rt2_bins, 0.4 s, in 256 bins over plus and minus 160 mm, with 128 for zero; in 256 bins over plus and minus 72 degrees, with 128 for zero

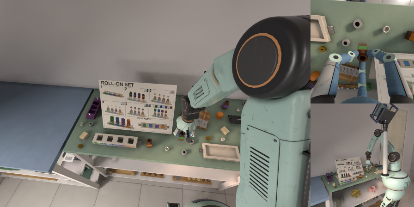R 383 109 897, 0 0 -100, 45 89 0, 23, tips 0 -19 147, 18 11 147, -17 10 146. Base. Camera 43 218 1562, 62 7 -78, 11 -99 0

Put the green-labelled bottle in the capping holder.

0 127 134 131 128 128 128 240 128 128 128 127 128 128 128 128 128 128 128 128
